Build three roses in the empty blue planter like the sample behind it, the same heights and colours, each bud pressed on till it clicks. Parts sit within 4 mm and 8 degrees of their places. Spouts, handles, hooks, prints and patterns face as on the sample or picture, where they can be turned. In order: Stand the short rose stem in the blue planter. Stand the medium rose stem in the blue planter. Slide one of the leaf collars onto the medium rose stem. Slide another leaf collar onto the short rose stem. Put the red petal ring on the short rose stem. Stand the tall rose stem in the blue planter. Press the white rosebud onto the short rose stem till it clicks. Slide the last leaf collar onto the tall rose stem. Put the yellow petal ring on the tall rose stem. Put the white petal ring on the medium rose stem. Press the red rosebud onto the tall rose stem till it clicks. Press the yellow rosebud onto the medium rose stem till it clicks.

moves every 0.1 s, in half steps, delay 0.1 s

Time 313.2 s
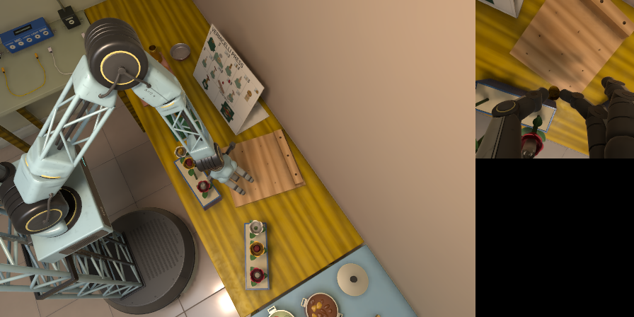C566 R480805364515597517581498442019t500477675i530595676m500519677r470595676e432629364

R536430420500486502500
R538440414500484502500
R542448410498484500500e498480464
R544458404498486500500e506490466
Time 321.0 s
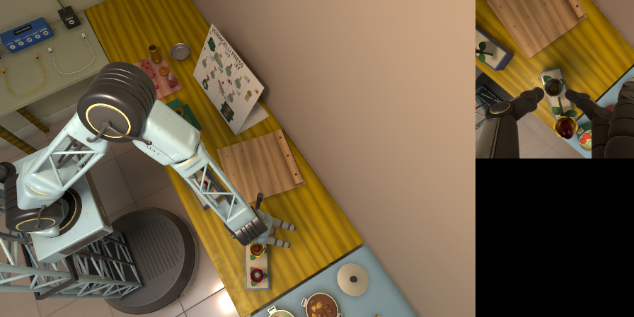C566 R507785309509597521594498466039t500468675i530622659m500530678r470622660e442626334

Rr500504496
R500498500t500498500m500502500r500503497
R500490498t500494500i500503497m500506500
R498480494t500491500m500509500e488490506
R496462488t500492500m500508500r500503497e480480504
R494446480e472470500
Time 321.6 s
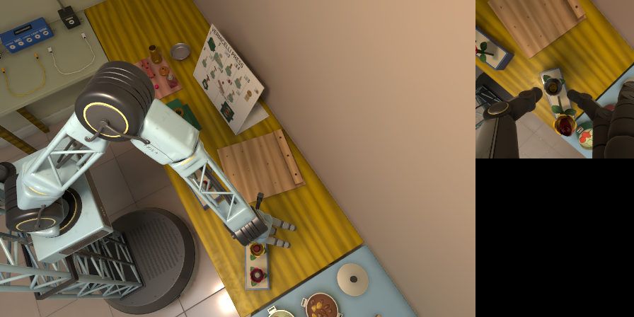C566 R507783308509597521594498466049t500463676i530622659m500536678r470620661e441625334

R494428468e462462492
R492420460r500503497e456460488
R492418458e456460486
R490426460r500503497e462466488
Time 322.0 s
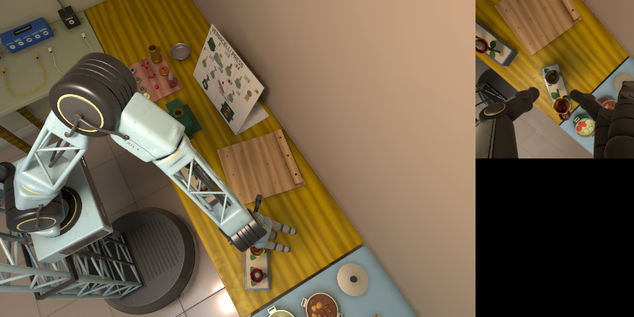C566 R505769302509597521594498466058t500458675i530622659m500540678r470619662e433617333

R492440466r500507494
R494454470
R496470476r500507493
R498482484r500503497
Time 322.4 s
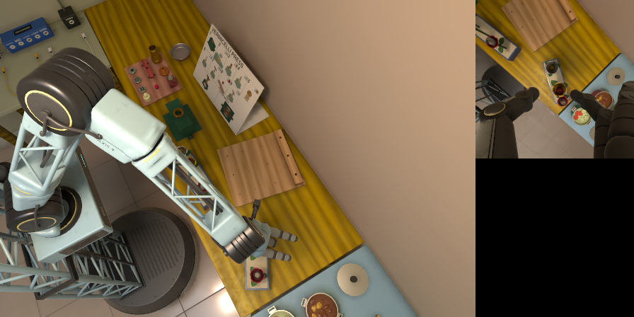C566 R503754294509597521594498466059t500458675i530622659m500540678r470623659e426611329

R498492492r500502498
R500498498r500503497
Rr500504496
hold
